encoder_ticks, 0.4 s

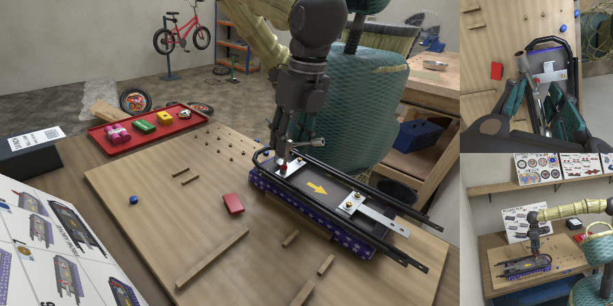R joints 135 9 72 96 -47 -80 8, 595 182 152, 0 -1 -100, -92 39 -1, 42. Torso joints 404. Camera 978 428 415, -55 -62 -56, -77 64 5
3581,2151,2866,3141,1517,1142,2139,42,404

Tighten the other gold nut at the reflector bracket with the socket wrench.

3648,2125,2787,3141,1593,1196,2492,9,405
